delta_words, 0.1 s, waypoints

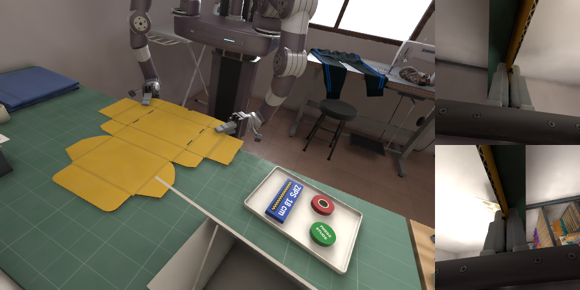R -247 471 821, 8 2 -100, 1 100 2, 7. L 59 468 676, -83 2 -56, -1 -100 -2, 7. Base. Camera 1233, 7 62 78, 99 -12 0

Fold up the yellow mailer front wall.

R right 6 up 55 away 4 tipaway 16 cw 1 tipright 8 close 3 L right 4 up 56 near 2 tipaway 17 cw 1 tipright 8 close 1 B500500500
